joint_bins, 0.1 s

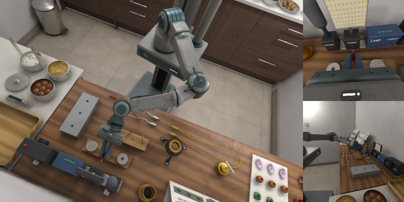R joints -54 97 -84 99 150 60 106, 760 93 69, 80 16 -58, 19 -98 -1, 11. Torso joints 583. Base. Camera 842 254 881, -46 -14 -88, -51 85 14

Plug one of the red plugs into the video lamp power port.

128 127 128 127 127 127 128 0 127 128 128 128
